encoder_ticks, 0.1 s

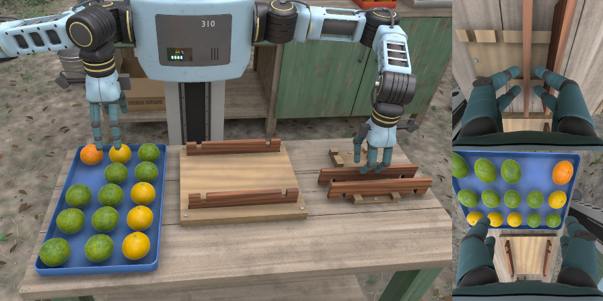R joints 96 57 -75 122 -76 105 67, 383 -190 204, 0 0 -100, -100 0 0, 112, tips 19 -66 131, 19 66 131, -19 66 131, -19 -66 131. L joints 82 88 -84 109 -91 87 22, 405 425 75, 0 0 -100, 100 1 0, 21, tips 19 18 131, 19 -20 131, -19 -19 131, -19 19 131. Torso joints 643. Base. Camera 1055 -17 692, -76 9 -65, 10 99 3
3144,2692,1194,3432,1181,3243,2812,112,19,-66,131,19,66,131,-19,66,131,-19,-66,131,2980,3047,1087,3289,1010,3043,2299,21,19,18,131,19,-20,131,-19,-19,131,-19,19,131,643,0,0,2048

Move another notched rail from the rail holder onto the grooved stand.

3144,2692,1194,3432,1180,3243,2812,112,19,-66,131,19,66,131,-19,66,131,-19,-66,131,2959,3047,1072,3288,999,3011,2304,11,19,12,131,19,-15,131,-19,-15,131,-19,13,132,643,0,0,2048
